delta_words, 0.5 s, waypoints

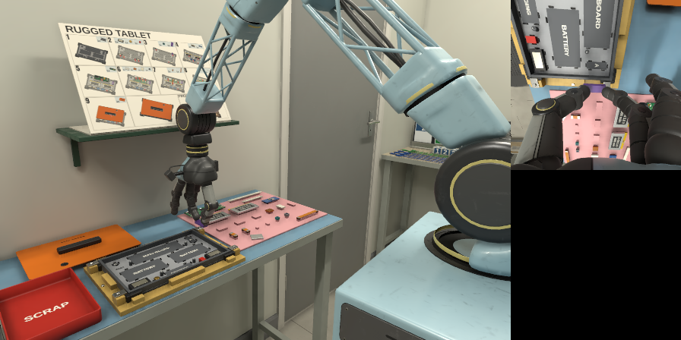R -159 378 929, 0 100 0, -67 0 74, 20, tips 0 -22 176, 30 94 176, 0 21 178, -30 95 177. Base. Camera 461, 0 25 97, 100 0 0

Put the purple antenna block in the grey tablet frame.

R left 28 down 14 near 23 tipleft 1 close 15t500508497i500500500m500487495r500500500 B500500500
